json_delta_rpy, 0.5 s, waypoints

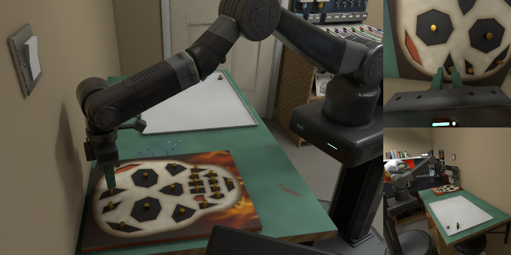R 788 -97 52, 0 0 -100, 14 99 0, 18. Base. Camera 911 547 571, -41 -75 -51, -88 48 0

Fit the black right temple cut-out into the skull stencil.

{"arm": {"position": {"x": -147.0, "y": -136.8, "z": 17.6}, "rotation": {"roll": -0.2, "pitch": 0.0, "yaw": -1.3}, "grip": 0.24}, "base": {"forward": 0.0, "left": 0.2, "turn_left": 0.0}}
